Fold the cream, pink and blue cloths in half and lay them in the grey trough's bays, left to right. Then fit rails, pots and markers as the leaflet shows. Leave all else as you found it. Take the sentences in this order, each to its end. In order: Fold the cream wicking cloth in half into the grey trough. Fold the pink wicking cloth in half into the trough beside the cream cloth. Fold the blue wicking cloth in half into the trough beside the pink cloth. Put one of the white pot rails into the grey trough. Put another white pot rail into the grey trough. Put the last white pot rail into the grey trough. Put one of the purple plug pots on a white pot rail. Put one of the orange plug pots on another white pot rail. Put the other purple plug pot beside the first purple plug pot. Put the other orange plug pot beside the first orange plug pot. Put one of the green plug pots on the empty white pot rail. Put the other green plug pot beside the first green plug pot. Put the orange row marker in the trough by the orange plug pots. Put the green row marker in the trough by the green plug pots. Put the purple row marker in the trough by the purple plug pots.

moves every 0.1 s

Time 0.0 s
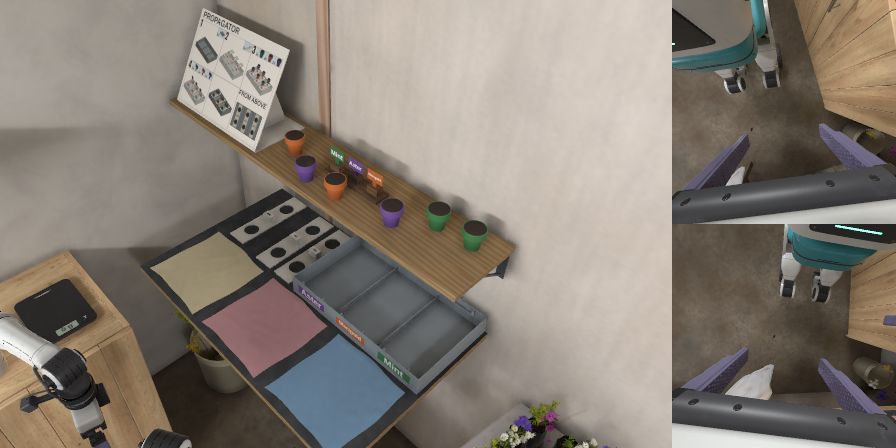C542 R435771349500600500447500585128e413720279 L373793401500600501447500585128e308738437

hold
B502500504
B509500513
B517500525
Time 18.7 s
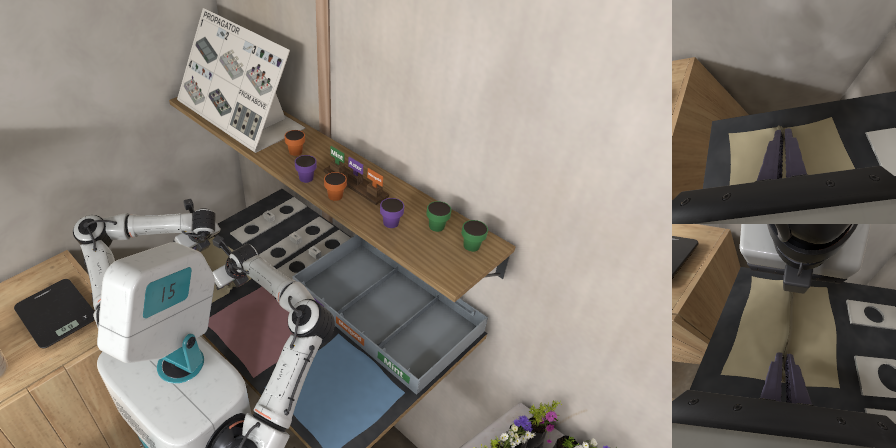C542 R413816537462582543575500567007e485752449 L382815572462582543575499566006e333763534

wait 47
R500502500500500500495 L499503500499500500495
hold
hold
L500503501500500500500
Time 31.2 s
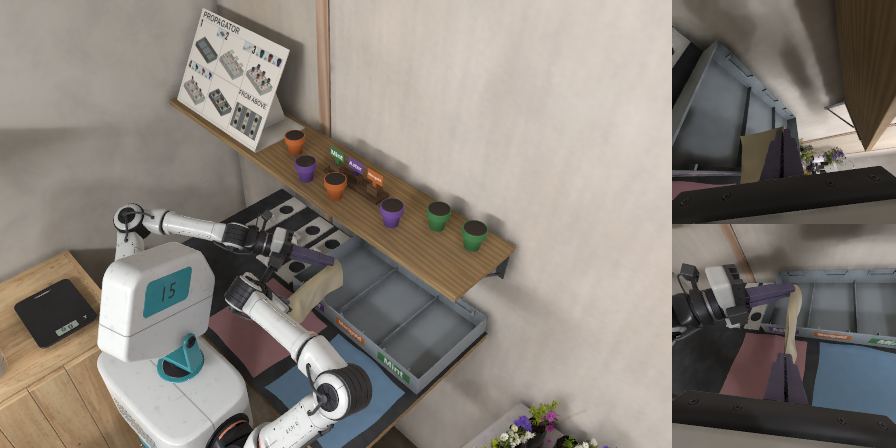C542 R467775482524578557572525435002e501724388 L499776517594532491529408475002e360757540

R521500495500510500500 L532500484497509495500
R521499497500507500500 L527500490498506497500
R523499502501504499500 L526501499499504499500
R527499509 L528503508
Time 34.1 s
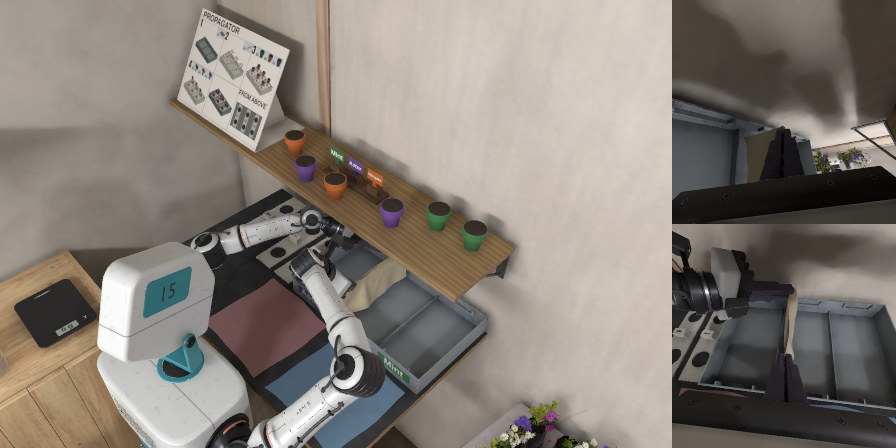C542 R509786507540579546568509427002e509734405 L543788539591540487533413464002e410776530

R495509504497500500500 L495508503503500503500
R494508504497499500500 L494507505503500503500
R494507506 L493507507503500503500
R493506508498500500500 L492506508503501502500
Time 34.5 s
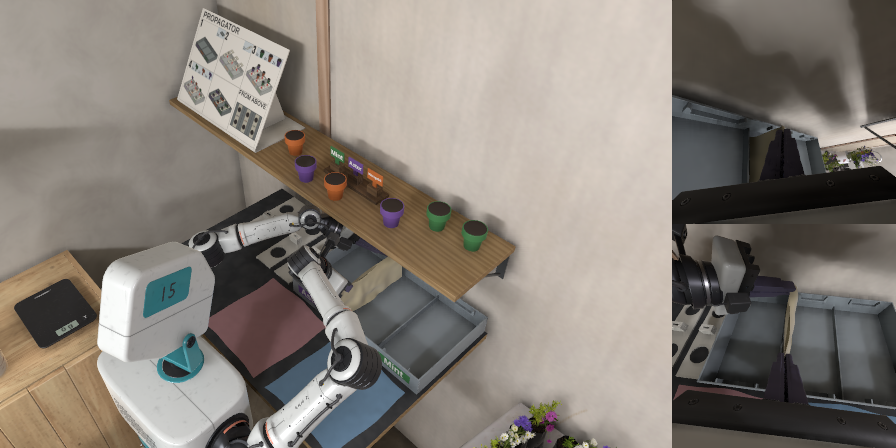C542 R506790509539581544568506427002e507734409 L541791541589544489537416460002e409775532

R492505509498500499500e490496514 L492505509503501502500
R490505510498500498500 L491505510502500502500
R490504511 L490504510502500502500
R490505511498500499500 L490504511502500503500
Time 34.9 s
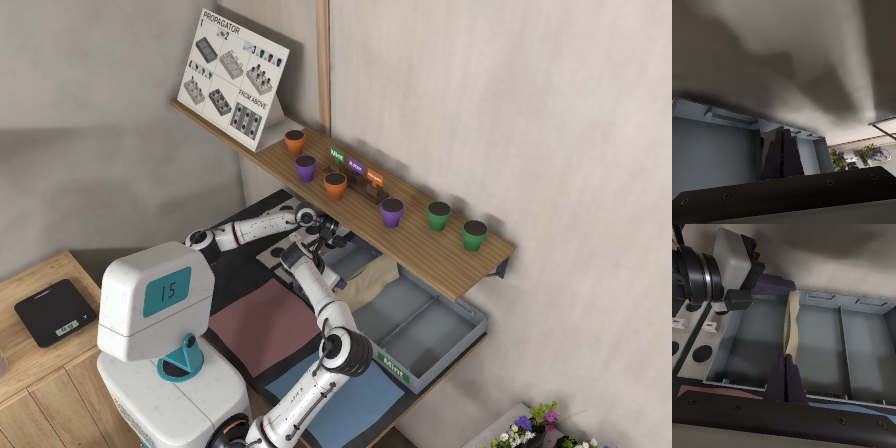C542 R503792512541581541568503427002e503733416 L537793544588547490539418457002e406775533

R490505511498500499500 L490505511503500503500
R490506511498500498500 L490506511503500503500
R490507511497500498500 L490507511503500503500
R491508510496500498500 L491508510504500504500
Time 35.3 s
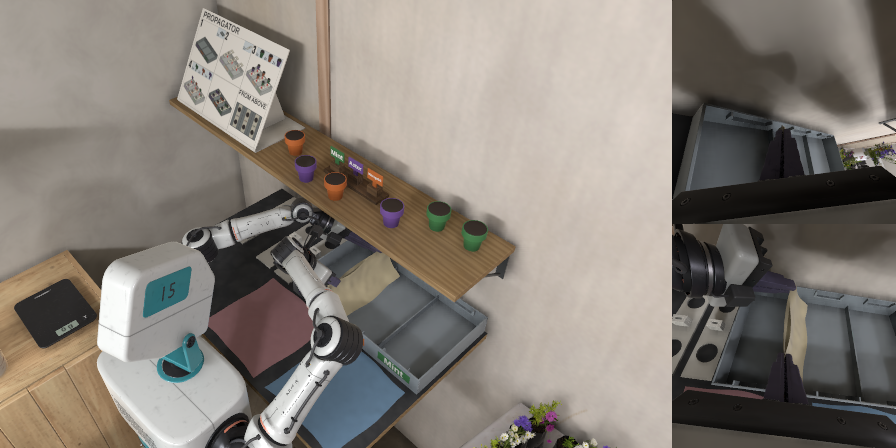C542 R498795518543582538568498427002e498734423 L532795550585552492543422454002e404775535

R491508510496500498500 L491509509505500504500
R491508510497500498500 L491508510505500504500
R491509509497500498500 L491508510504500504500
R492510509496500498500 L492509509504500505500
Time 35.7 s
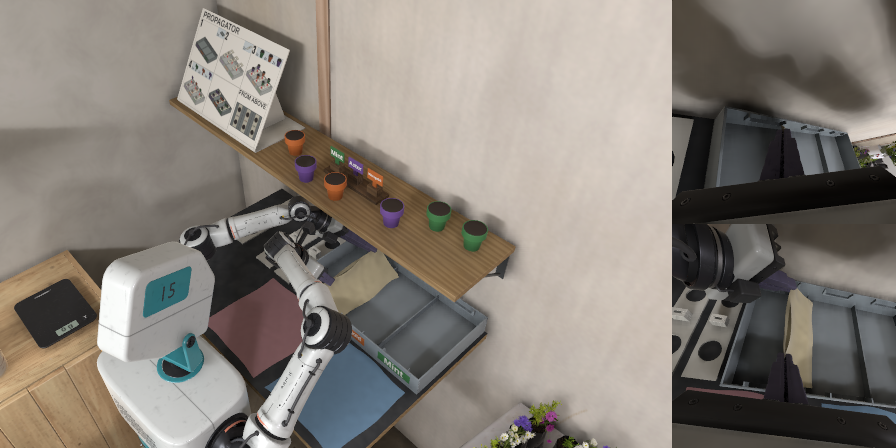C542 R494799522545583533568492427002e493736431 L528799554582557496547428449002e402774535

R492510509496500498500 L492510509505500505500
R492509509497500498500 L492509509506500505500
R492509508497500498500 L492509509506500505500
R493509508497500498500 L492509508505500505500
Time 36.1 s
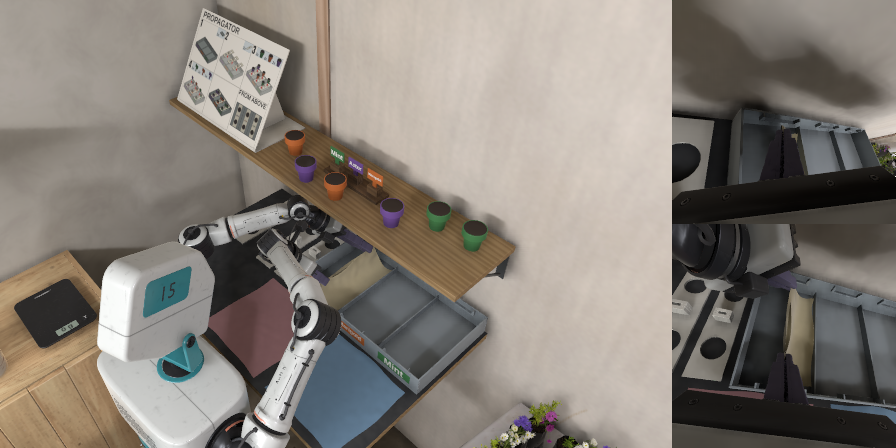C542 R490803526548583528568486428002e487739438 L525803558577563500552437443002e401773535

R493509508497500499500 L493508508505500505500
R493509508498500499500 L493508507505500505500
R493508507498500499500 L494508506506500505500
R494507507498500499500 L494507506506500505500
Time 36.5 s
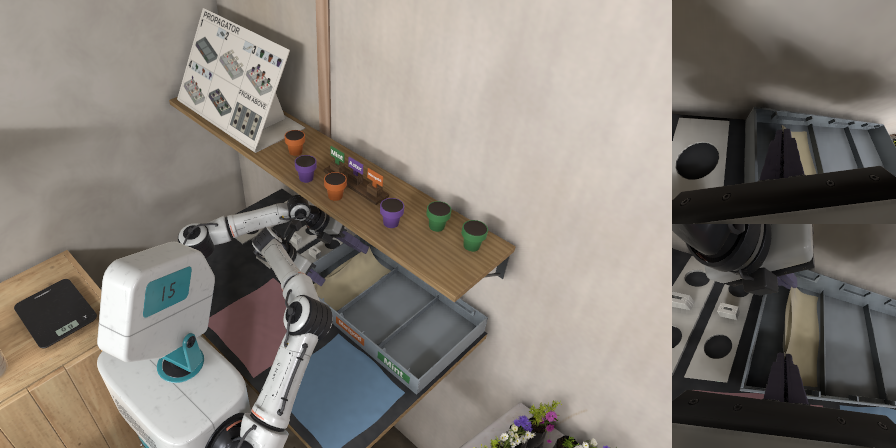C542 R487807529549584525567482428002e483742444 L521807561573569506557445438002e401771535

R494508506498500499500 L494507506505500505500
R495507505498500500500 L495507506505500504500
R496506505 L496506505504500504500
R498504503499500500500 L497503503
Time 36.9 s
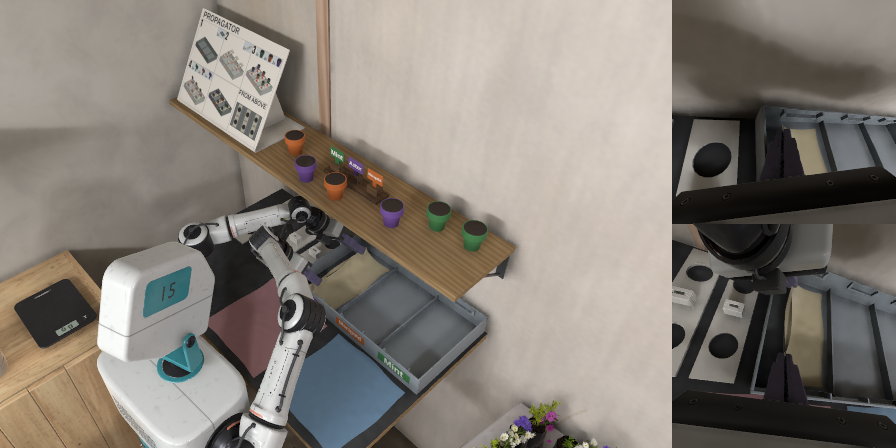C542 R485809532549584523567480429002e479745447 L519810563568572510559453435002e402770535

L499501501
hold
hold
hold
R500498500500500500510 L501499499500500500510
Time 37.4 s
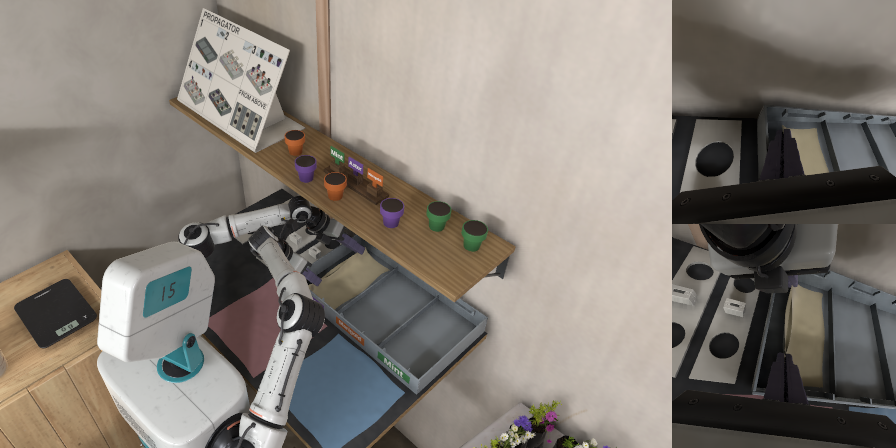C542 R485810532549584522567479429002e479746448 L519810564567573511560454435002e402770535

R500497499500500500512 L501498499500500500512
R501497499 L501497499
R501498499500500500518 L501497499501500500518
R501498499 L500498500
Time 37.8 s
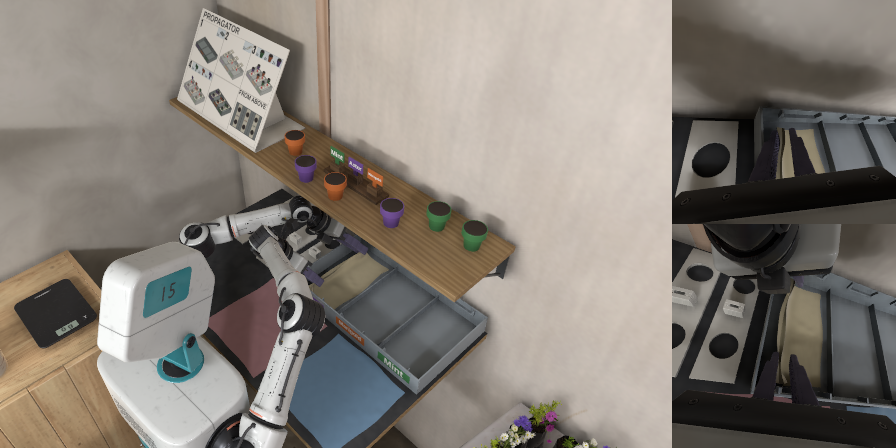C542 R485809532549584522567479429020e479745447 L520809563567573511560455434020e403769534

R500497500 L499498501
R498493499 L497494500
R496490498 L495490500
R496488498 L494489499
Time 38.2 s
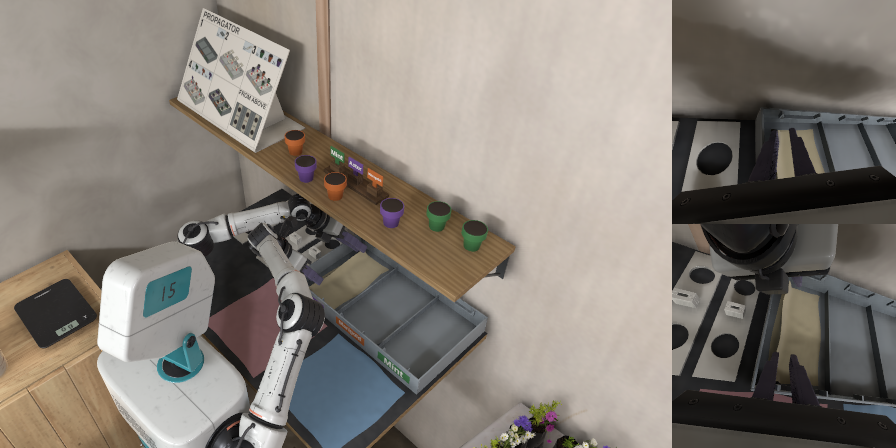C542 R484806531549584522567479429020e479744447 L518806563567573512560455434020e402768534

R496488498 L494489499
R496488498e499499500 L494489499
R496488498500501500507e500501501 L494488498499500500507
R494484497e498498500 L492485498
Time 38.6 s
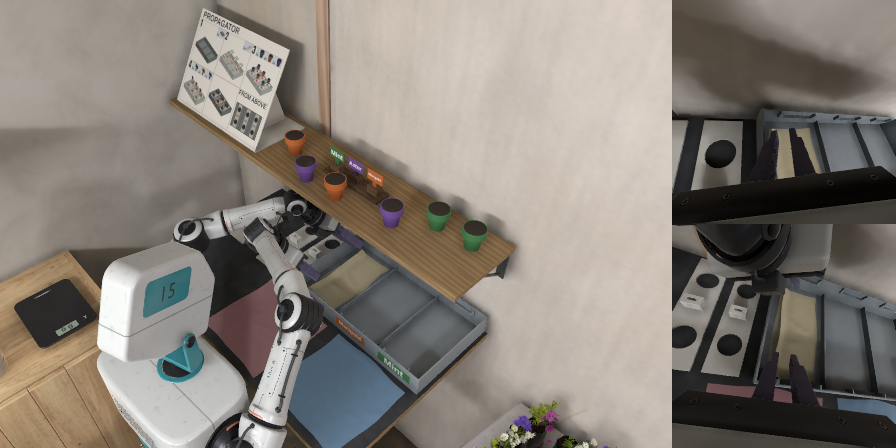C542 R482801530549584522567479428020e478743446 L516802563567573511560455434020e399766535

R491482496e498498499 L489483497
R494488497e502503501 L492489497
R499496499e506508503
R501499500500500500506e506509503 L500500500500500500506
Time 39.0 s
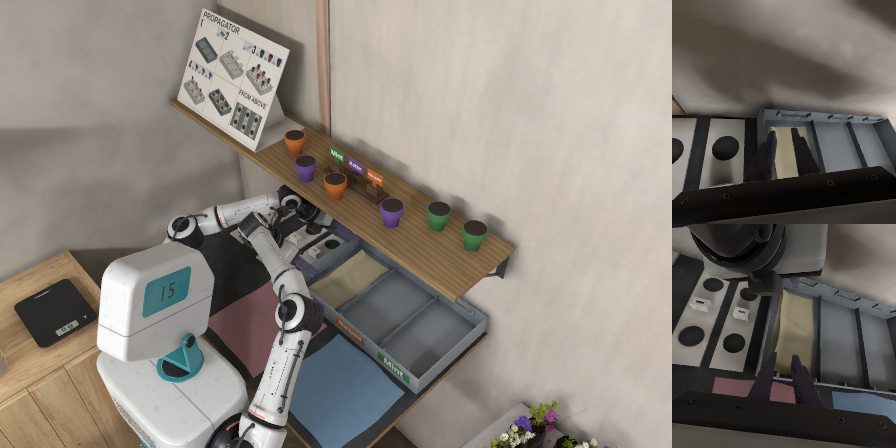C542 R480796529549584522567480428027e479744447 L513797562567573511560454435027e396763536

R496492498e499500500 L495492499
R492484496e493492497 L490484497
R493486496 L492487497
hold
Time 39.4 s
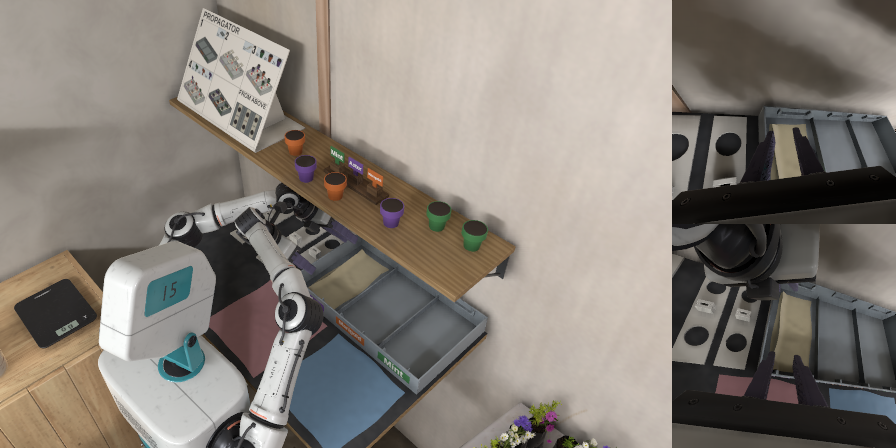C542 R478791528549584522567479428033e478743446 L510795561567574511561455435033e394762536

hold
hold
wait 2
R497499497
hold
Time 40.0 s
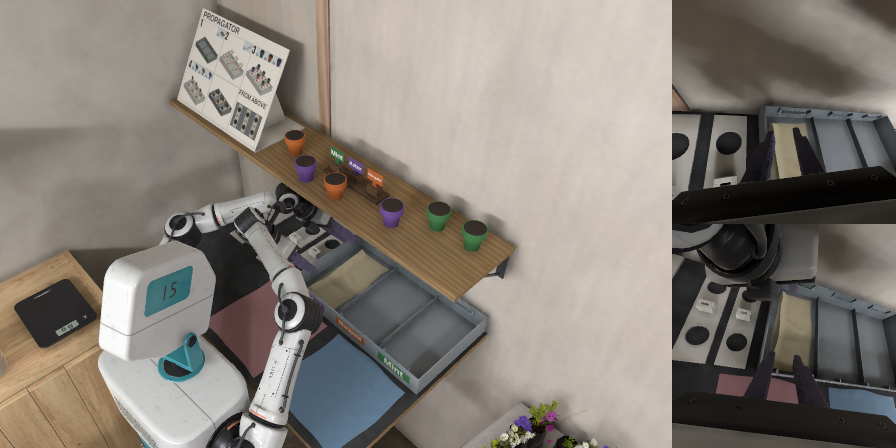C542 R478791528549584522567479428033e478743446 L510796561566574511561455435033e394762536

hold
hold
L499493500
L499498500
